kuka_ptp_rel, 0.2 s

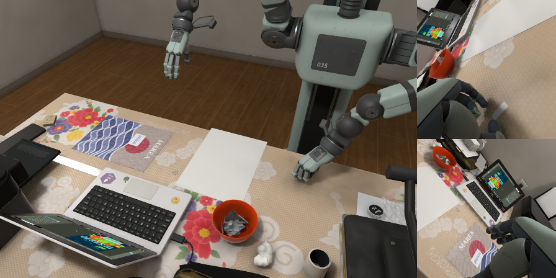R joints 151 1 -79 116 -69 -17 -28, 372 -451 226, 0 0 -100, 100 0 0, 81, tips 13 -10 103, 18 89 104, 3 90 105, -11 90 102. L joints 108 21 58 111 33 19 -50, 470 -2 4, 0 0 -100, -72 69 0, 13, tips 14 -22 90, 14 -57 92, 5 -37 62, -8 -34 55. Torso joints 605. Camera 1140 -26 696, -69 -30 -66, -39 92 -1

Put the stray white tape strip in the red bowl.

L: PTP_REL {A1 -0.68, A2 -0.12, A3 -0.41, A4 -0.52, A5 -0.78, A6 0.18, A7 -0.89}
L: GRIP(12.6)
